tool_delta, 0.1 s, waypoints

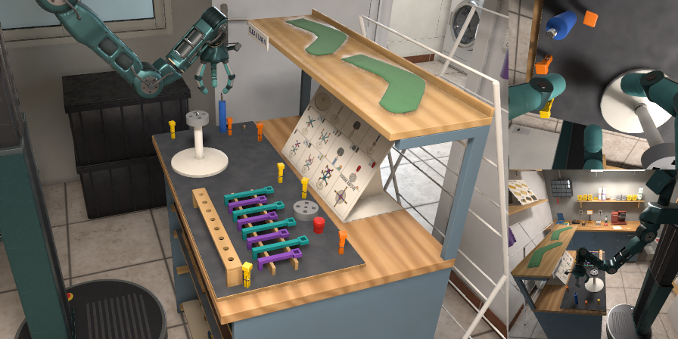R -123 632 1603, 0 100 -1, 11 -1 -99, 56, tips 0 -36 152, 31 18 152, -32 18 152. Base. Camera 834, 0 51 86, 100 -1 0

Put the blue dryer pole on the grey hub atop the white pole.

R518449511501501466494t500503500i497499500m503499500 B500500500
